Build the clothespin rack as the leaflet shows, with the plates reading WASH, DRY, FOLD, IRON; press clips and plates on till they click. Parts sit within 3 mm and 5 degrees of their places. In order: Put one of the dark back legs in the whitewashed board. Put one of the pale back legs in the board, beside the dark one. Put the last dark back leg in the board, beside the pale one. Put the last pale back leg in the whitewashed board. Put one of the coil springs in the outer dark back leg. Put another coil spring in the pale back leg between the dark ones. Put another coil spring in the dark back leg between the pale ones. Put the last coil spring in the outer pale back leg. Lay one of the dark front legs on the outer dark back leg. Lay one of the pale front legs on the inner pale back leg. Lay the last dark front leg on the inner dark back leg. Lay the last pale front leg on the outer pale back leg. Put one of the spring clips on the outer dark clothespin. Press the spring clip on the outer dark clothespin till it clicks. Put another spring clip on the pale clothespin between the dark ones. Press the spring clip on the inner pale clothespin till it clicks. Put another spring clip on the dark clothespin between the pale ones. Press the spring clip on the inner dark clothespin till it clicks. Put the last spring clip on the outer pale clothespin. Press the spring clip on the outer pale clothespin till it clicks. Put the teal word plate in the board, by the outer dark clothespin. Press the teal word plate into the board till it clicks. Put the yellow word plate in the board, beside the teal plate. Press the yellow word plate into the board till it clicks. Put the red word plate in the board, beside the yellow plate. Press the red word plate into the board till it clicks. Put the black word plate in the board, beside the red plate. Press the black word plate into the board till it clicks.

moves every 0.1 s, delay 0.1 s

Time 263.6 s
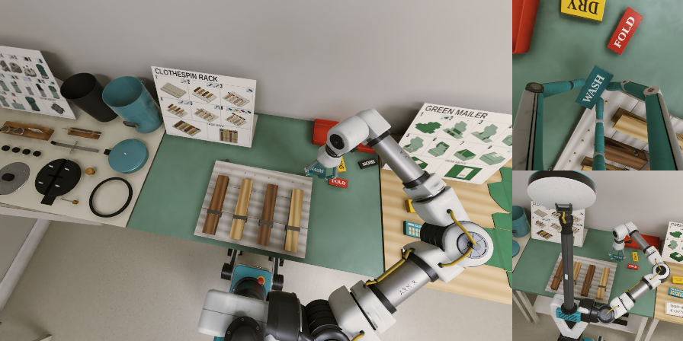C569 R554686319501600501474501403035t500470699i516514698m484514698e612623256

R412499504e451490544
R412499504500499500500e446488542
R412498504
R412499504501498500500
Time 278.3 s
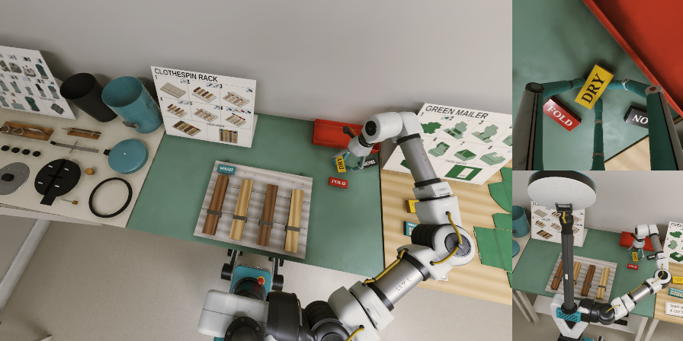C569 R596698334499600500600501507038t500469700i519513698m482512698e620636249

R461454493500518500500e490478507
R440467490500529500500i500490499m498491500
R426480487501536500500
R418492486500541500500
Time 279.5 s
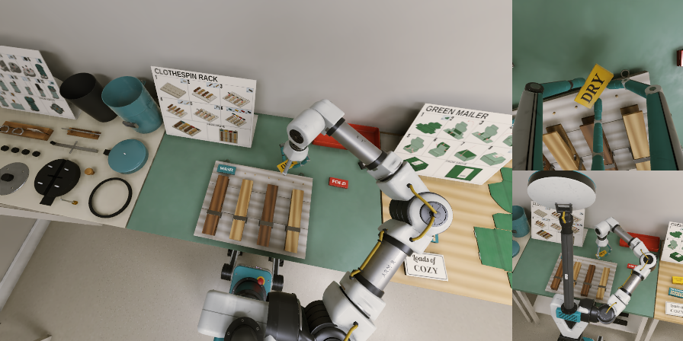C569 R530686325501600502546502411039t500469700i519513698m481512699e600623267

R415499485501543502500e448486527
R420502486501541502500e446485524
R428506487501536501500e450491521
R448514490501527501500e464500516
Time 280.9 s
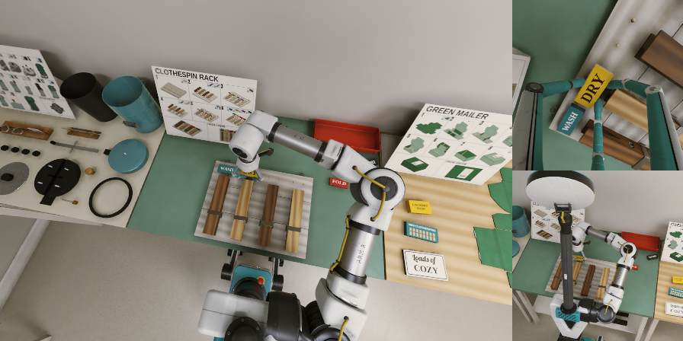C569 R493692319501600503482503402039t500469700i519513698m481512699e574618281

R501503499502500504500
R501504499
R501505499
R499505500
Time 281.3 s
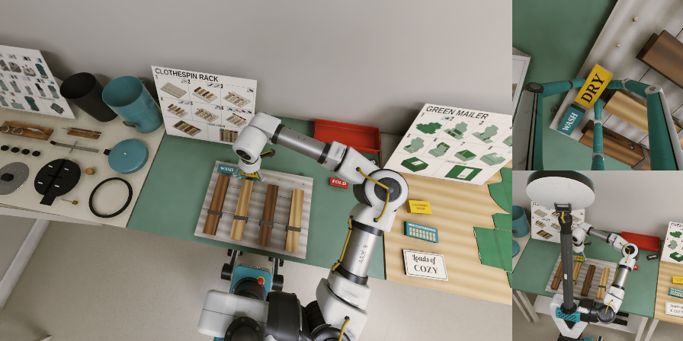C569 R493693319497600505481504402039t500469700i519513698m481512699e576619280

R499505500
R499505500
R499505499
R499505499
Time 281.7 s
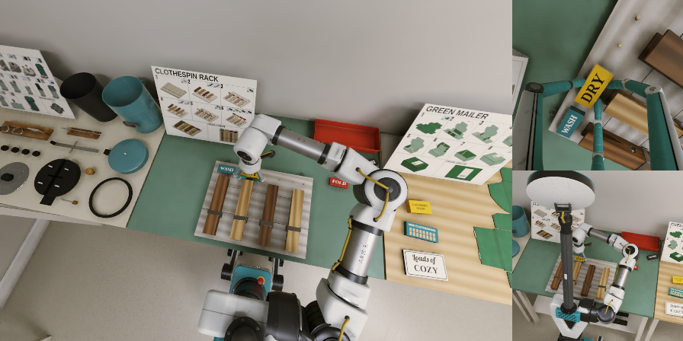C569 R493695319497600505481504402039t500469700i519513698m481512699e577620281

R499505499
R499505499
R499505499
hold
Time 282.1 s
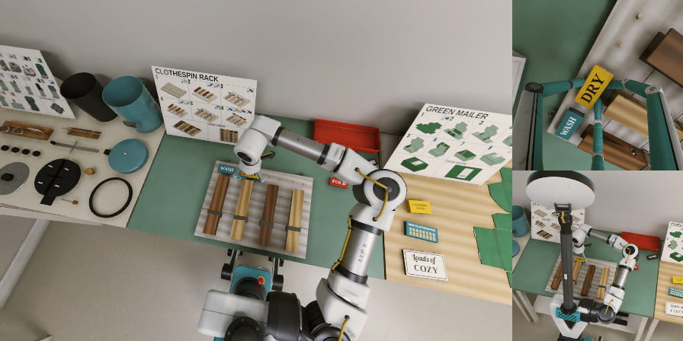C569 R493697319497600505481505402038t500468700i519513698m481512698e577621281

R499499500
hold
hold
R499500499t501515496
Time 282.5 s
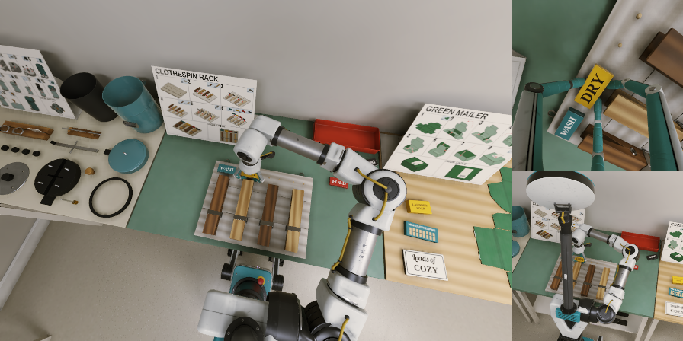C569 R493697319497600505481504402038t500468700i519513698m481512699e577621281

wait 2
Rt500514497i499493499m500494499
Rt500506499i500496500m499497500
Rt500499500i501500500m499500500
Rt500499500i501500500m499500500
Rt500499500i502501500m498501500
Rt500498500i503501500m497501500
Rt500496500i505502500m496502500
Rt500493500i513505501m489505500
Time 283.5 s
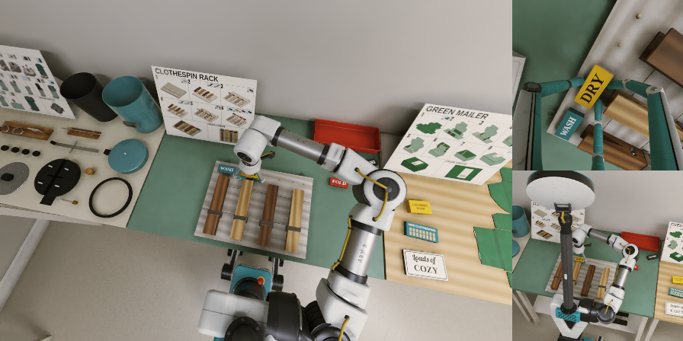C569 R493697319497600505481504402043t500466699i519514697m479513699e577621281

Rt500496500i515506502m490505501
Rt500501500i515506502
Ri513505502
Ri511505502
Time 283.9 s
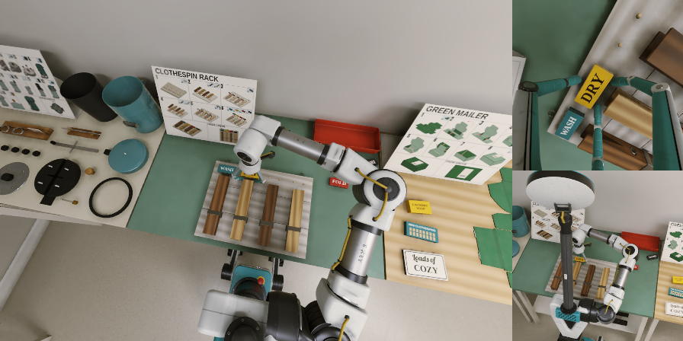C569 R493696319497600505481504402061t500461699i529517698m468519699e577621281

Ri510505502
Ri510505503
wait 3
R500496499
R500490499
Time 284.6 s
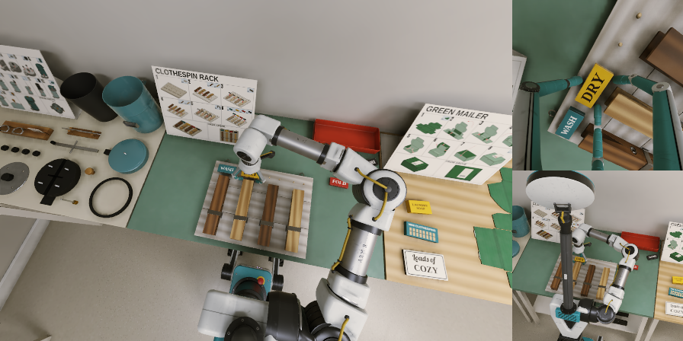C569 R493696319497600505481504402062t500463699i533518699m468519700e577621281

R500486499
R500484502500500500500i498499500
R501489509498500499500i493497499
R502494518496501498500i492496498
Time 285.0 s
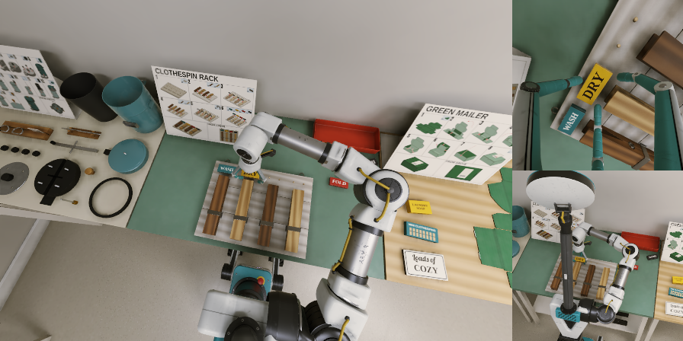C569 R493692319497600505481504402067t500463699i539522701m468519700e577619280

R502500520495501497500
R502504517
R501508510498501498500
R500510505
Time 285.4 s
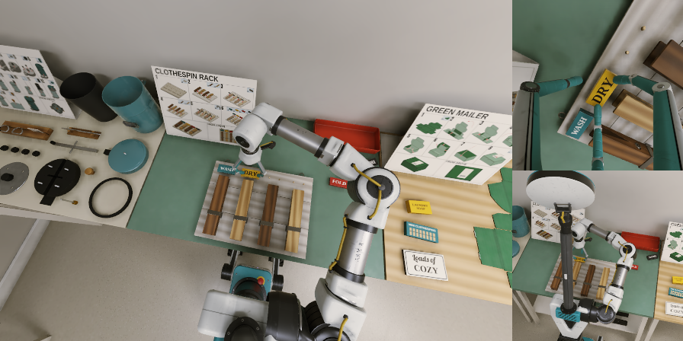C569 R495693325500600500481500402062t500463699i533519699m468519700e573621282

R499510502
R499512500
R499513500i499499501m499499501
R499515500
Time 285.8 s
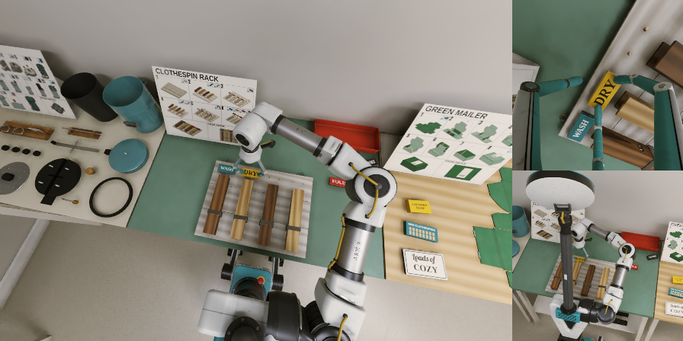C569 R494694327500600499480499402063t500463699i534519698m469519698e572622284

Ri498500502
R500514501
Rm498499502
Ri497500503
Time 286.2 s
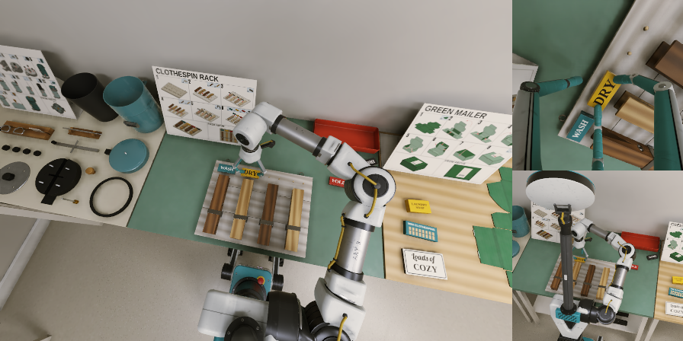C569 R494694327499600499480498402062t500463699i534519698m468519698e572622285

Rm498499503
Ri497500503
R499514501m498499503
hold
R500506501t500498500i499501503m496500503
R501492501i499502503m495501503
R513481499m494501502
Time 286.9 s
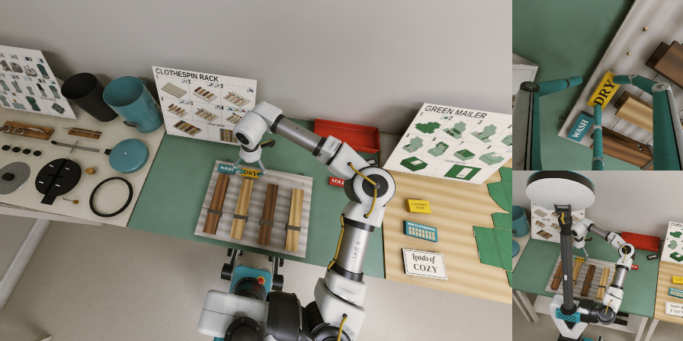C569 R494694327500600498480498402063t500462699i533519700m468519700e572622285

R534475494i501501501
R556474488i501500499m500500499
R573483485i502499498m503500498e562497468
R580493486500501500500e564502464
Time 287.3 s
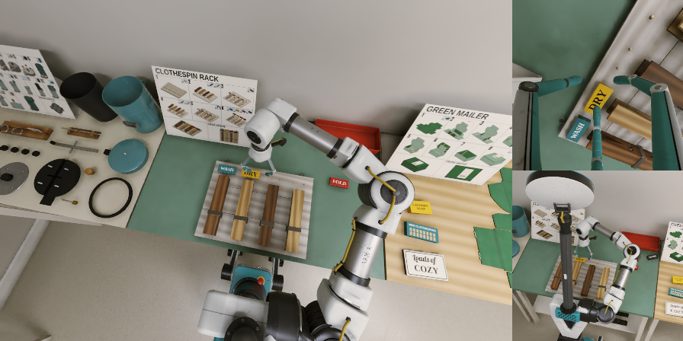C569 R510686323500600500480500402066t500461699i533520701m464520700e585619276

R582498486e563505460
R582499486
R582500485
R582500486
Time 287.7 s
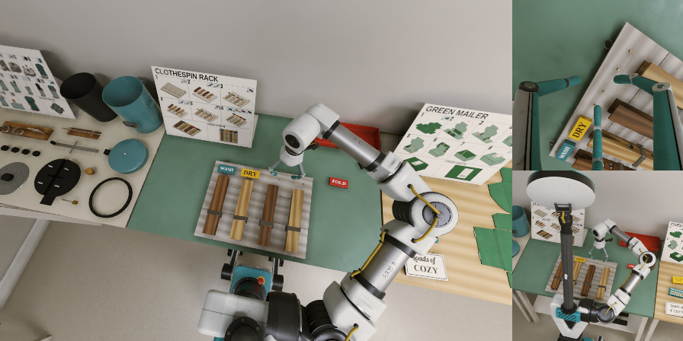C569 R533686320500600500479500402066t500461699i534520700m466520700e600620266

R581499485
R581499486500501499500
R581499486e538513452
R580500486e534513452
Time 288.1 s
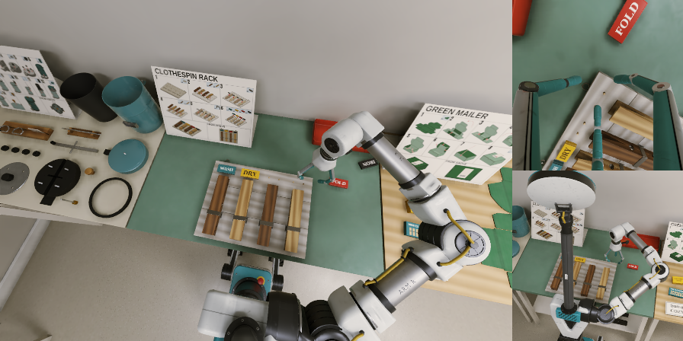C569 R562686315499600500478500402066t500461699i534520700m466520700e619625247

R578501486e529512454
R567505488
R550512491
R531514494
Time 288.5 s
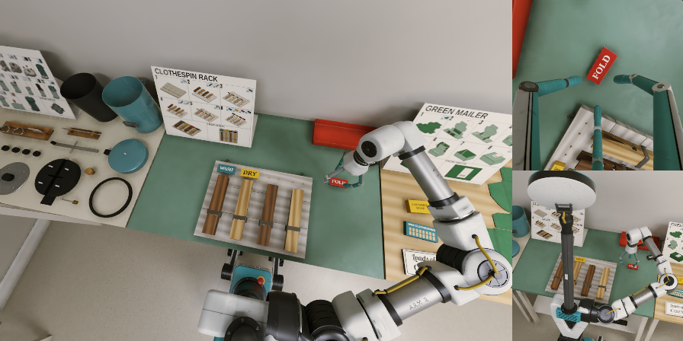C569 R583687311499600500478500402066t500461699i534519700m466520700e626628236

R515511497
R505504498500501499500
hold
hold
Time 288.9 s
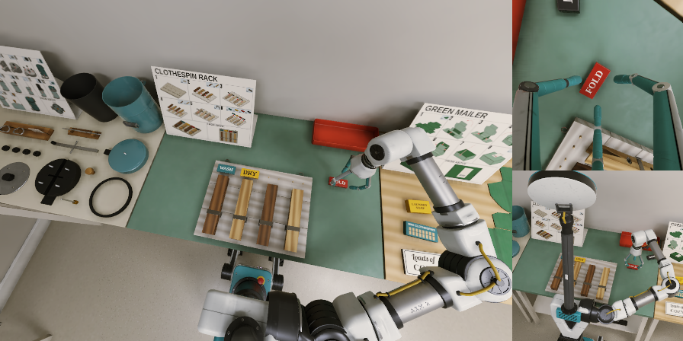C569 R589691310500600500478500402066t500461699i534519700m466520700e628631232

R499499499500500500500
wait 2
R497511501
R495523502
R495531501
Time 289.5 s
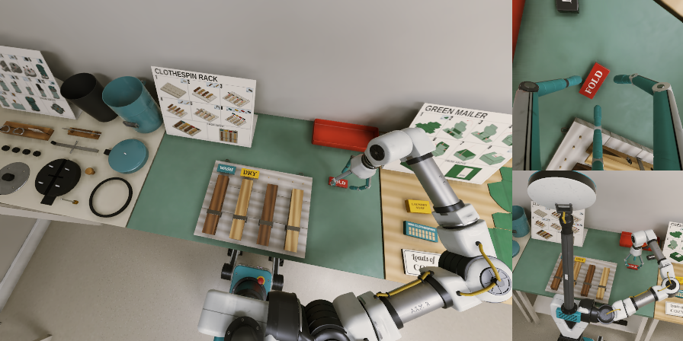C569 R589691310500600500478500403066t500461699i534519700m466520700e629631231

R496529500
R498519500501501500500
hold
hold
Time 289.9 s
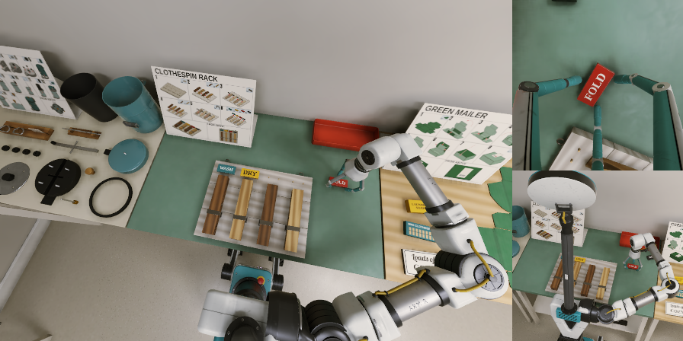C569 R588701311500600500477500403066t500461699i534519700m466520700e629635232

hold
hold
Rt500505500i495497500m504498500
hold
Rt500505500i495497500m504498500
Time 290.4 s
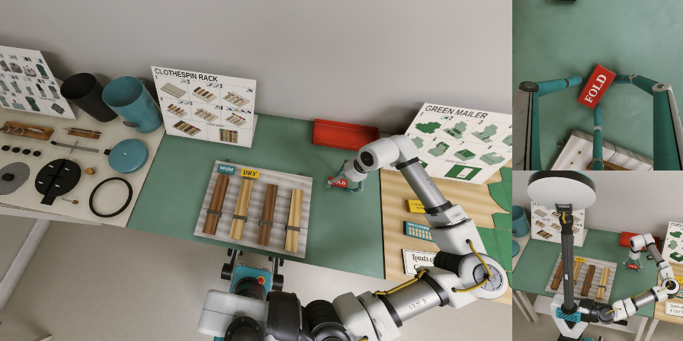C569 R588702311500600501477500403064t500462699i534519700m466519700e629635232

Rt500505500i495497500m504497500
R499499499t500505500i495497500m504497500
Rt500505500i495497500m505497500
Rt500499500i499500500m505497500
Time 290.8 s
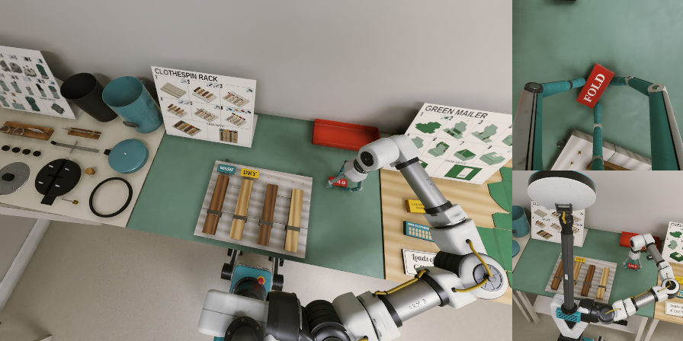C569 R588702311500600500477500403051t500469700i527515700m472516700e629635232

Rt500499500m505497500
Rm505497500
Rt500502499i498498499m501499499
Rt500506499i492495498m505496498
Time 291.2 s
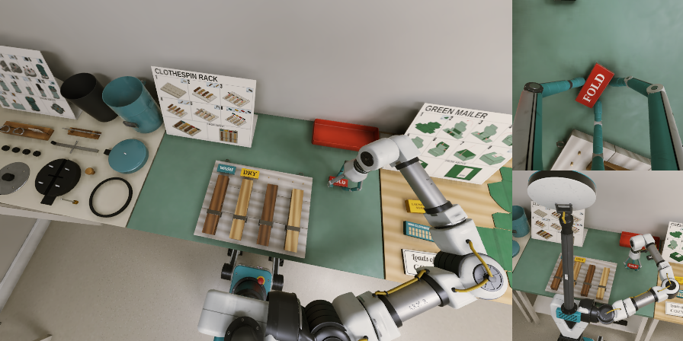C569 R588702311500600501477500403047t500467700i526515700m477514700e629635232

Rt500511497i487492496m510493496
Rt500513497i487492496m513491496
Ri493492498m509491497
Ri498492499m503491499
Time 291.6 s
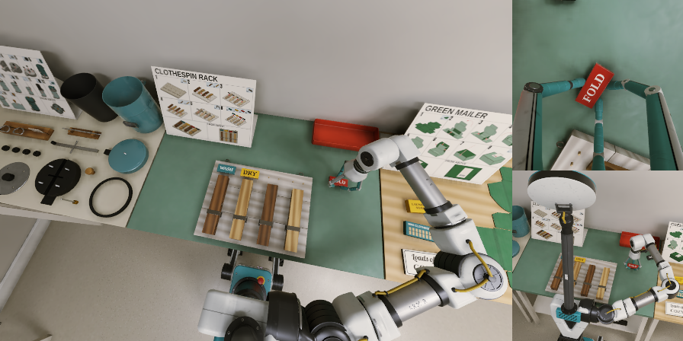C569 R588702311500600500477500403036t500469699i516513698m484513698e629635232

Ri501491499m500491499
Rt500511498i495493498m505493498
hold
hold
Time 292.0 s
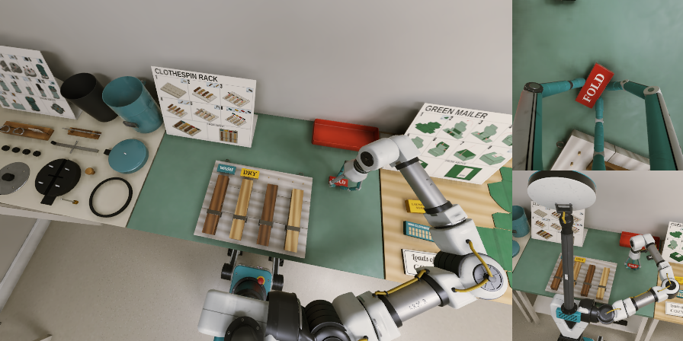C569 R588702311500600500477500403034t500469699i515513698m485513698e629635232

R499484499
R496470499i497493498m502493498
R484456500e493482508
R467454500
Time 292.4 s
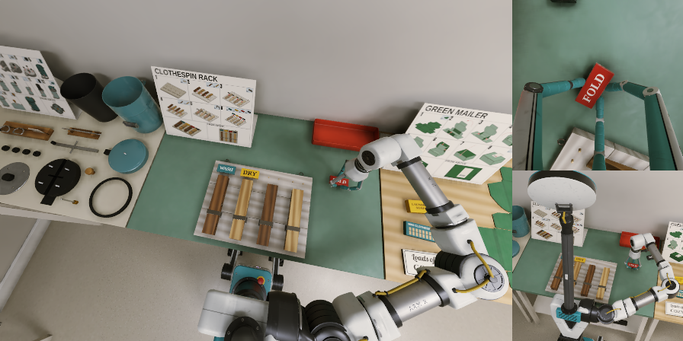C569 R588698311500600500477500403032t500469699i514513697m487513697e629634232

R447465502500499500500i498492498m501492499
R432479502i497493499m503493499
R423491502501499500500
R419496502e473487539
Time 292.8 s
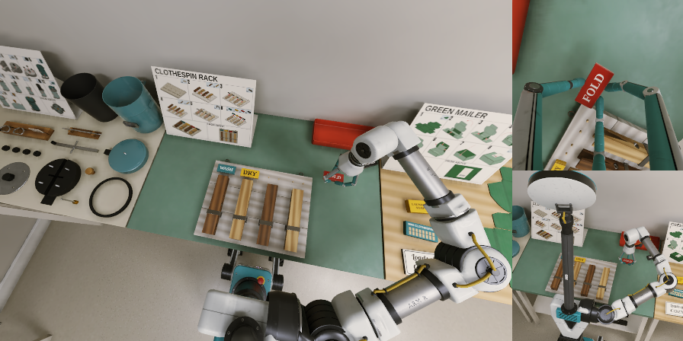C569 R575686312500600501478501403033t500468699i513513697m487512697e624628239

R418498501501499501500e469486540
R418498501501499501500
R419499502
R419500501
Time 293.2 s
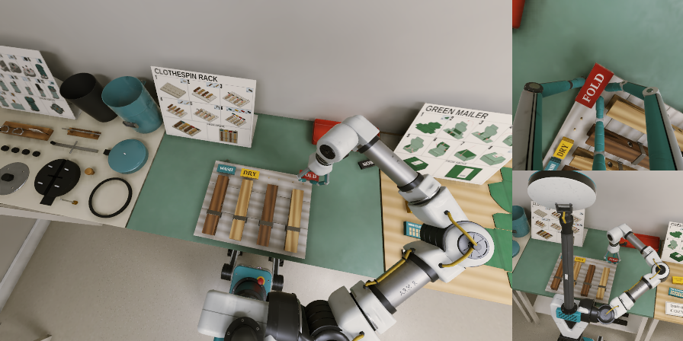C569 R549686313500600502478502402033t500469699i513513698m487513697e614622252

R425502502501499501500
R433506501e461495533
R453513500
R472519499
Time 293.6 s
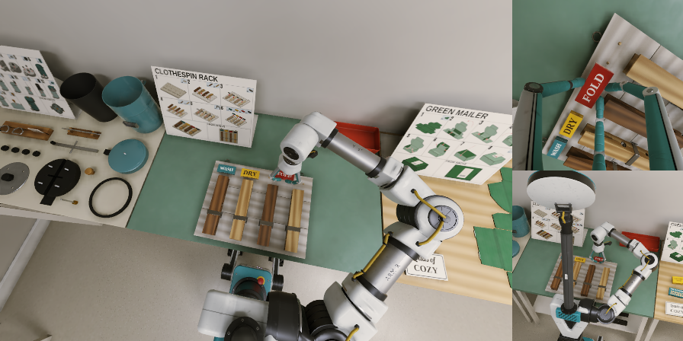C569 R525686314500600502479502402033t500469699i513513698m487513697e601619266

R488517499
hold
hold
hold
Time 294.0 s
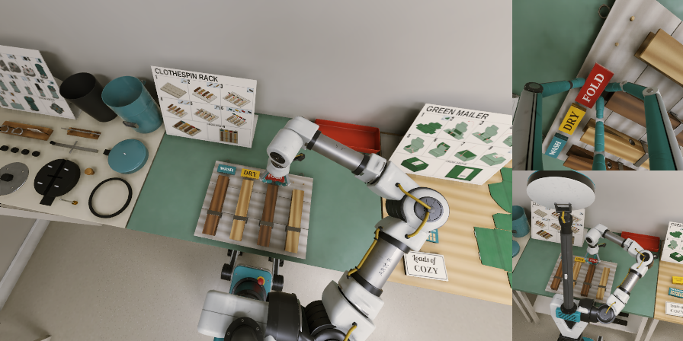C569 R518692313499600502479502402033t500469699i513513698m487513697e597620269

hold
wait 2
R498500500501500498500
R498502500501499496500
R497504500
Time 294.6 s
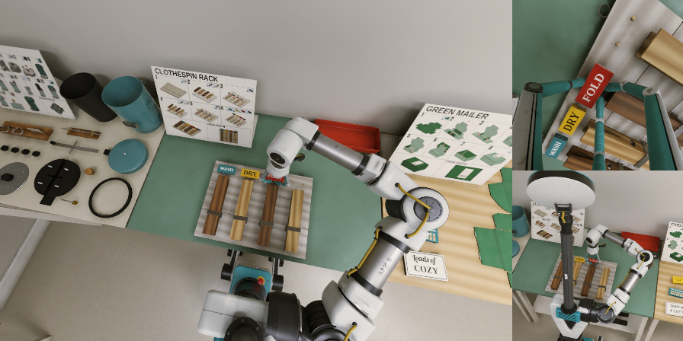C569 R518692314500600503479503402033t500469699i513513698m487513697e597620269

R497505499
R498505499
R499505499
R499505499
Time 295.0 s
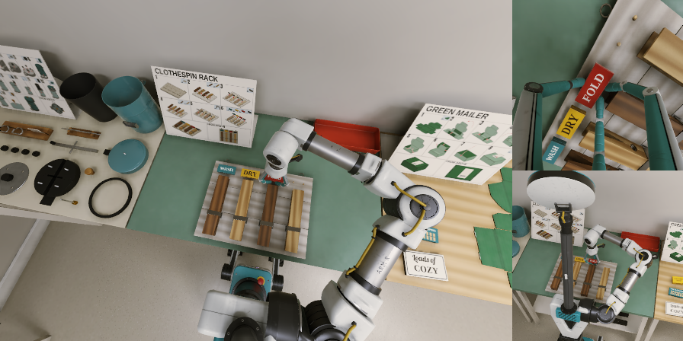C569 R518694314502600503480504402033t500469699i513513698m487513697e595620270

R499505499
R499505499
R499505499
R499505499
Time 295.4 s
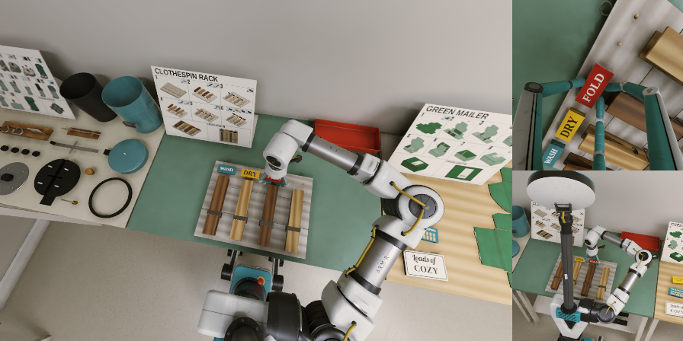C569 R518696314502600503480504402033t500469699i513513698m487513697e595621271

R499505499
hold
hold
R499499500
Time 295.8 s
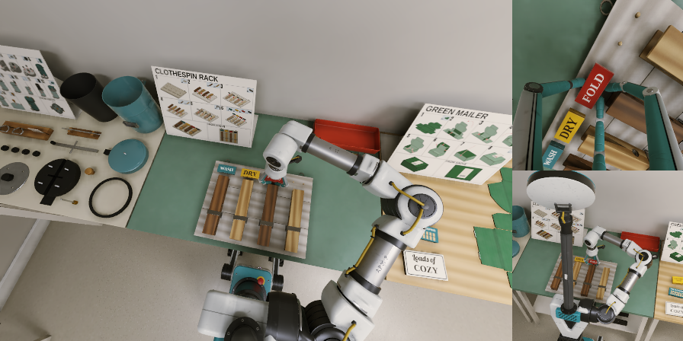C569 R518697314502600504480504402032t500469699i513513697m488513697e595622271

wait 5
Rt500506499i498496499m502496499
Rt500501500i500499500m500499500
Rt500499500i501500500m499500500
Rt500498500i502500500m498500500
Rt500498500i502501500m497501500
R499499499t500498500i503501500m497501500
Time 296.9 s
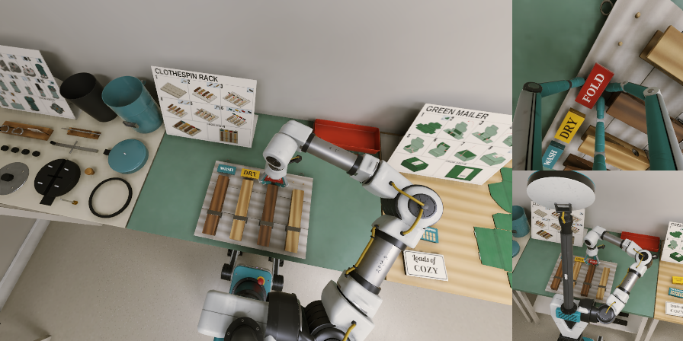C569 R518697314502600503480504402036t500466699i514514698m487514697e595621271

Rt500493500i514505501m486505501
Ri516505501m485505502
Rt500497500i513503501m487503502
Rt500502500i506501501
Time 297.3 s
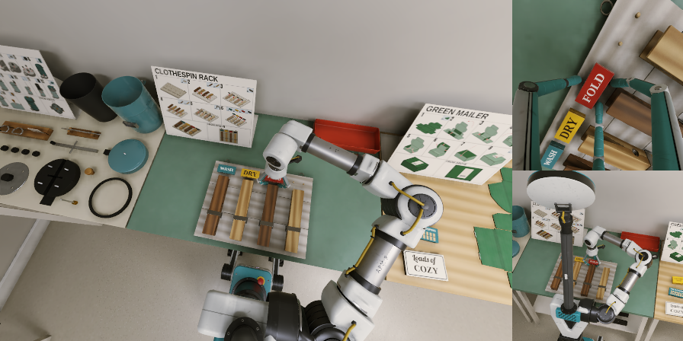C569 R518696314502600503480504402058t500460699i528519699m473519698e595621271

Rm494500501
Rm493501501
Rm493501501
Rm493501501
Rm493501501
Rm493501502
Rm493502502
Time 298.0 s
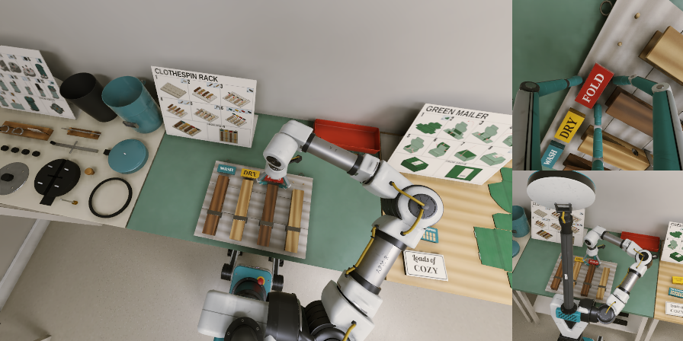C569 R518696314502600503480504402061t500462699i532519699m469518699e595621271

R499495499
R499489499
R499485500m494502501
R499484502500500500500m502500499
R501489509499500501500m504499499
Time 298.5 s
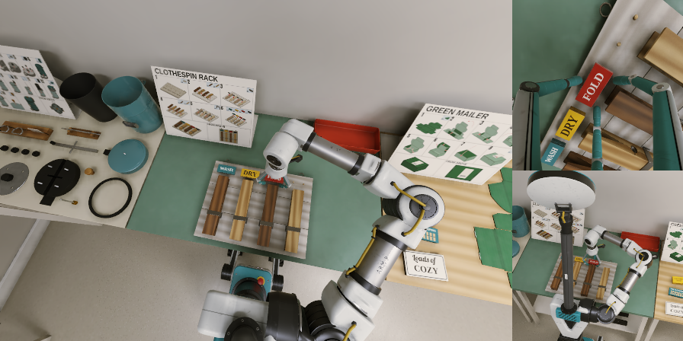C569 R518694314502600503480504402065t500462699i532519699m463520701e595620270

R504494517497501501500m504499499
R505499520497501502500
R504503518
R502507511499500501500m501500500
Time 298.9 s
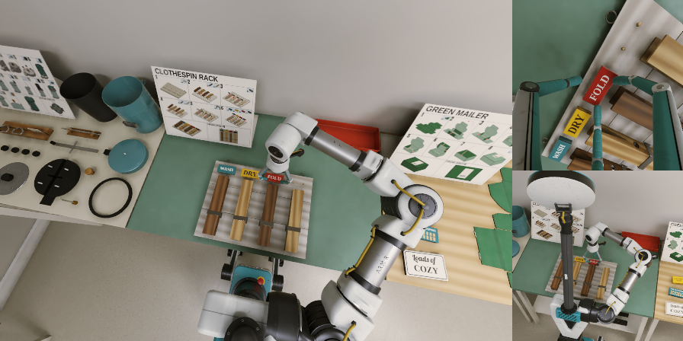C569 R519692318501600501480501402063t500462699i532519699m467519699e594621271

R501510505
R499510501
R499512500
R500513501i500499501
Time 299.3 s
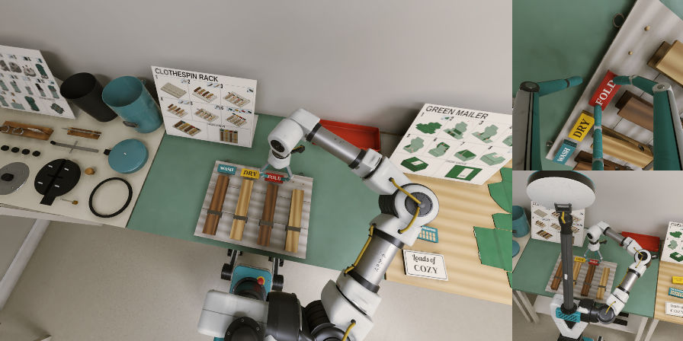C569 R520693321500600500480500402063t500462699i532519699m467519699e594623272

R500515501
hold
R500514501m500499502
Ri499499502
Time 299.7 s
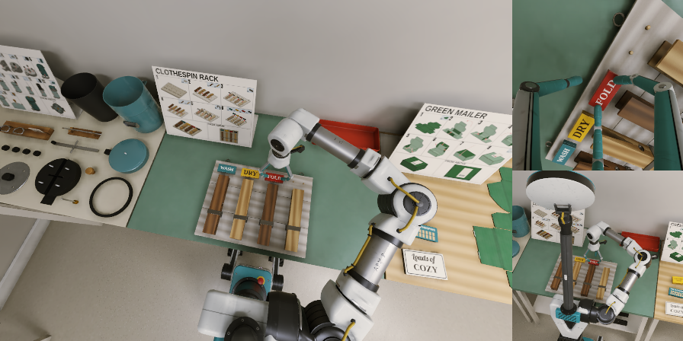C569 R520694322499600499480499402063t500462699i533519698m468519698e594624274

Ri499499503
Ri499498503m499499503
hold
Ri499498503
Rm499499503
R500512501t500495500i504502503m493502503
R500506501t500489500i511505503m486506502
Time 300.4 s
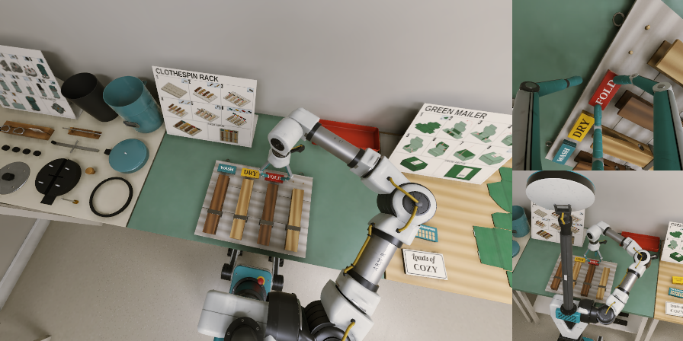C569 R520694322499600499480498402063t500462699i533519699m468519699e594624274

R501499500t500484500i518509503m479510502
R501490500t500483500i527513502m470514501
R506483499501502499500t500483500i535517500m465517499
R514478500501505500500t500484500i529516497m484510498
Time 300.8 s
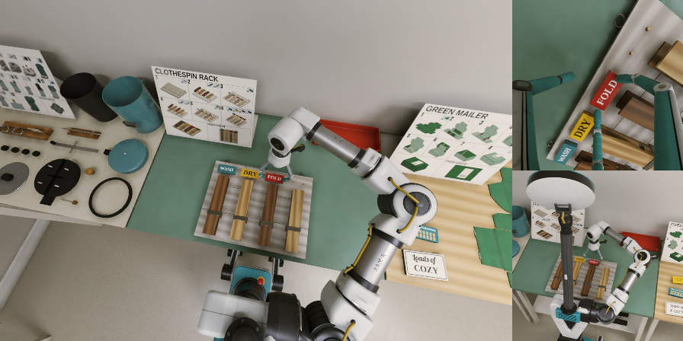C569 R520692321500600499480499402109t500442700i553530702m444531701e594622272

R524479500501508500500t500484500i511507498m493506499
R532486502501511500500t500484500i505504499m496504500e520495483
R537492503500513500500t500483500i506504500m491506500
R540495504500514500500t500485500i509506500m489507500
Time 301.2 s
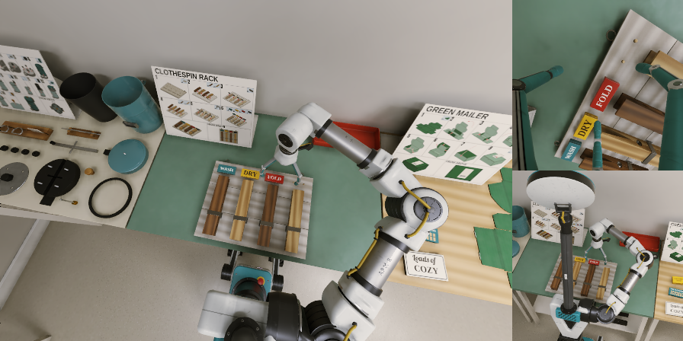C569 R526687321500600500473500404146t500423700i571540699m431540700e598620268

R540498504500513500500
R541499504500513499500t500496500m497502500
R540500504500513499500
R540499504500514499500
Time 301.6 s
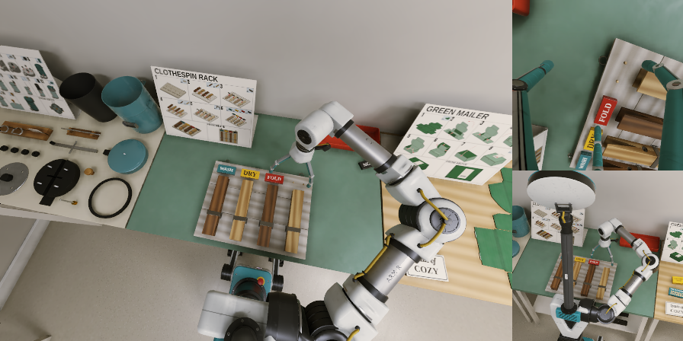C569 R539686323500600500459500409172t500408700i580546699m420546699e605620262

R540499505500514500500
R541499505500514500500
R541499504500513499500e515503484
R541500504500513499500
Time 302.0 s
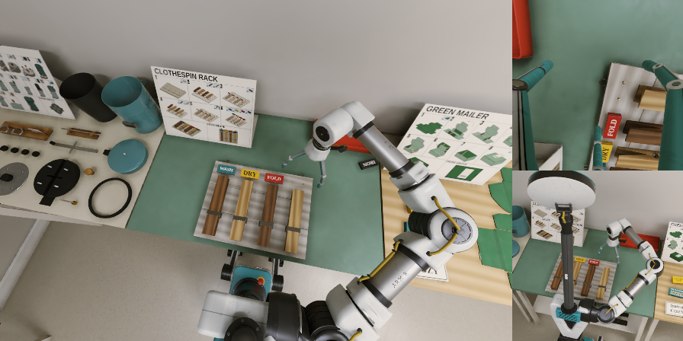C569 R553685324499600500445500417172t500407700i580546699m420546699e610622257

R540499504500514499500
R540500504500514500500
R540500504500514500500
R541499504500513500500
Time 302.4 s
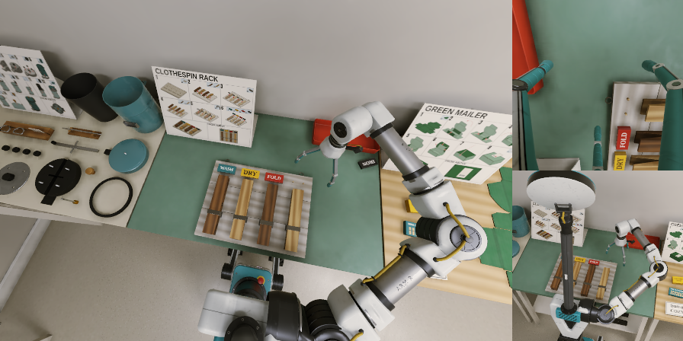C569 R566686327500600500433500426172t500407700i580546699m420546699e615624253

R540498504500513499500
R541499504500513499500
R540499504500514499500
R541499504500514499500
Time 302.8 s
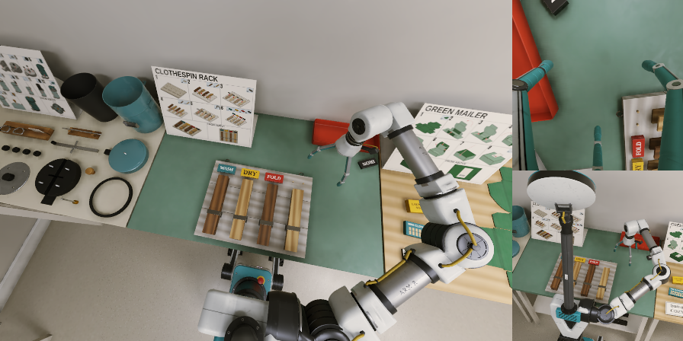C569 R580686328500600500423499437172t500407700i580546699m420546699e618625248

R540499504501514499500
R540499504501513499500e505501494
R540499504500513500500
R540498504500513500500
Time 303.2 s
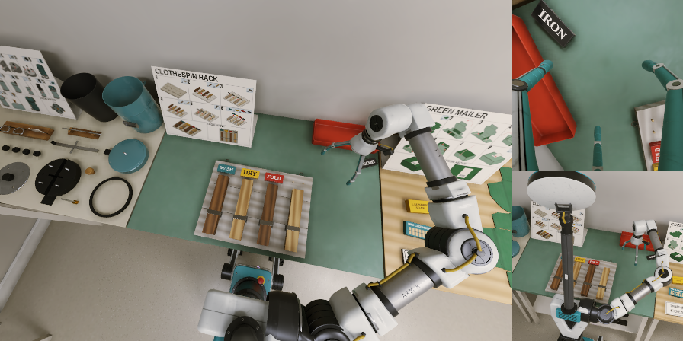C569 R593687329500600500414500450172t500407700i580546699m420546699e620626245

R538499504500513500500
R536499503501512499500
R533501503500511499500
R529502503500510499500
